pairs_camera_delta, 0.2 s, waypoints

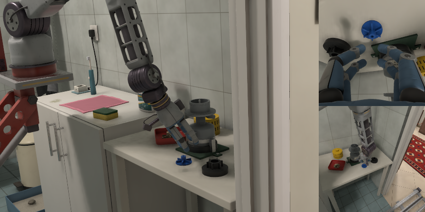R 90 114 1381, 53 78 34, -29 -22 93, 24, tips 19 -20 147, 18 20 147, -18 20 146, -18 -20 146. Base. Camera 525, -8 -97 -25

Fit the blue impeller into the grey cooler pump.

position x=+0 y=+1 z=+0 rotation rx=-0.1 ry=+0.1 rz=+0.0 grip=-1 thumb thumb_x=+0 thumb_y=+0 thumb_z=+0 index index_x=+0 index_y=+0 index_z=+0 middle middle_x=+0 middle_y=+0 middle_z=+1 ring ring_x=+0 ring_y=+0 ring_z=+0 | base forward=+0 left=+0 turn_left=+0.0
